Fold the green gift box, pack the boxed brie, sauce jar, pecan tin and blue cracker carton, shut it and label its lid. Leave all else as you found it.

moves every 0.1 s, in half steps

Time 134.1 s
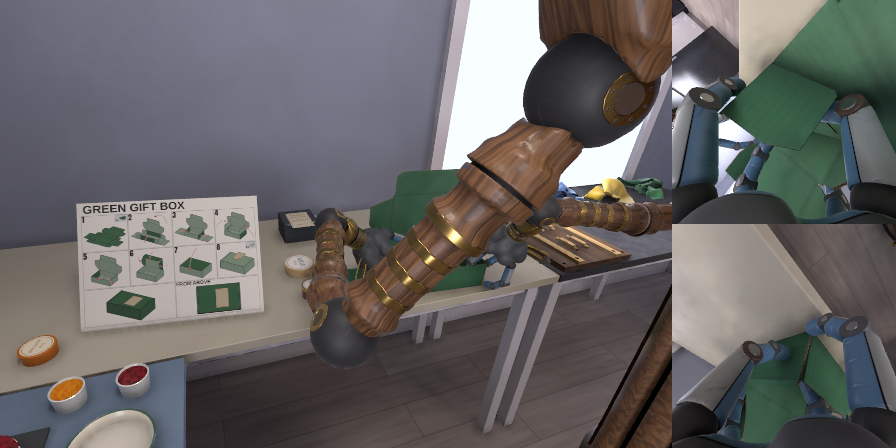C526 R614647490480587545408499462003t500498673i555500679m499520676r389501676e731590467 L556646484578558524445582483053t500543677i585501684m500470679r397500681e508602364

R496506499499498499500
R496508499494498497500
R496512499490498496500
R496514499489496494500
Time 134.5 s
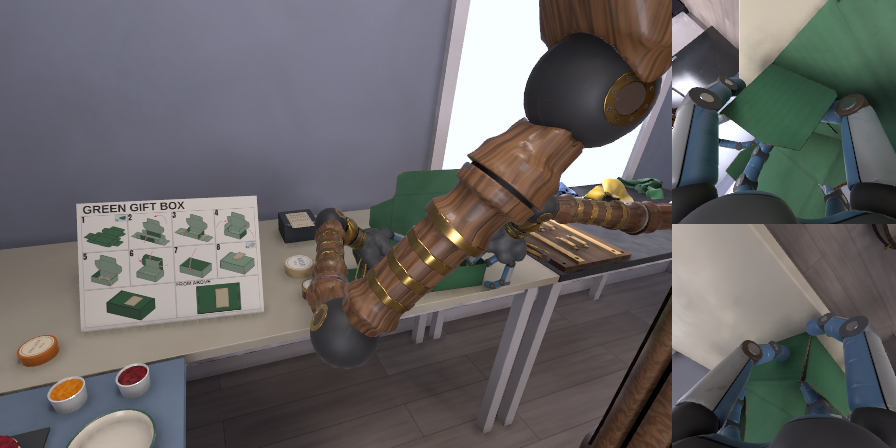C526 R614647490481589541408498462002t500498672i555500679m498520676r387501676e731590467 L556646484578558524445582483053t500543677i584501684m500470679r397500681e508602364

R494516500487496493500
R494520500486498491500r510498505
R496522501484498490500r508496505
R496526501483498491500r507495505
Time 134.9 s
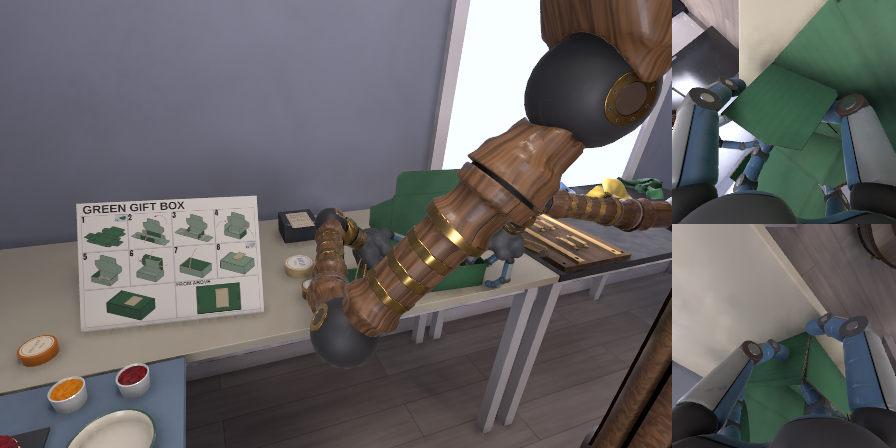C526 R614647490484592535408499460003t500497673i555500679m498519675r383502675e729590469 L556646484578558524445582483053t500543677i584501684m500470679r397500681e508602364

R497528500483500491500
R497528500483502491500
R497528500484502493500
hold
